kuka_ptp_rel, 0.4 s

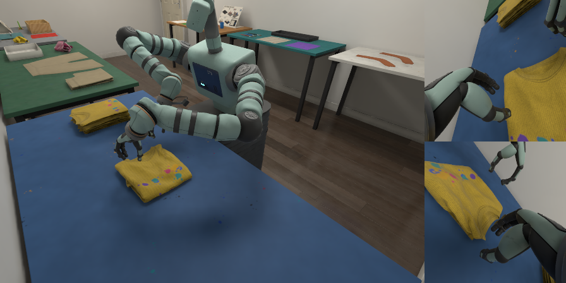R joints 126 28 -100 116 85 -86 140, 449 70 74, 5 0 -100, 98 17 5, 39, tips 12 14 104, 18 66 105, 3 66 105. L joints 77 62 -47 90 114 -79 6, 607 188 104, 0 3 -100, -54 84 3, 41, tips 12 -12 104, 18 -66 105, 4 -66 106. Torso joints 150. Base. Camera 785 815 582, -53 -63 -57, -77 64 0

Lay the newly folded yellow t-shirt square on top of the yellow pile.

R: PTP_REL {A1 0.58, A2 -3.78, A3 -0.92, A4 -3.61, A5 0.34, A6 -2.23, A7 3.69}
R: GRIP(39.9)
L: PTP_REL {A1 4.01, A2 -8.27, A3 -1.76, A4 -9.36, A5 4.72, A6 -6.97, A7 -10.41}
L: GRIP(41.4)
